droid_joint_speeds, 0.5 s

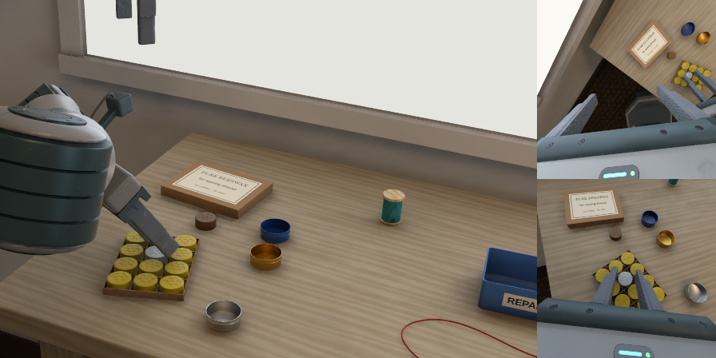R joints 83 35 -106 119 -141 66 -99, 633 -93 37, 55 18 -82, 31 -95 0, 38. L joints 102 30 -90 84 -80 97 -126, 676 177 261, 0 0 -100, 0 -100 0, 128. Torso joints 680. Camera 380 -1031 631, 36 81 -46, 92 -38 4

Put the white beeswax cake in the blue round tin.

[-0.02, 0.00, -0.01, -0.01, -0.02, -0.01, 0.00, 0.70, 0.00, 0.00, 0.00, 0.00, 0.00, 0.00, 0.00, 0.00, 0.000]
